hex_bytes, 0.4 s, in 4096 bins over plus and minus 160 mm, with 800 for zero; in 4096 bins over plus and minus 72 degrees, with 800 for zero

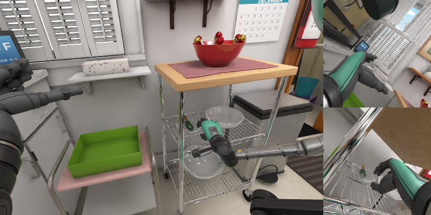R 166 438 604, -7 64 76, -8 -77 64, 29, tips 15 25 124, 23 68 126, 7 69 125, -10 40 66, -22 39 60. L -214 67 276, 34 -11 94, 88 39 -27, 96, tips 15 12 123, 21 -106 124, 4 -106 125, -13 -107 122, -28 -104 102. Camera 1063, -2 45 89, 100 6 0

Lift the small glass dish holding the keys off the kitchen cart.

8908619E376389A786D958028427F38007D57F87F97D17F88008008008067F77F47FC7F9802800800800000800800800800800800800800800800800800800800800
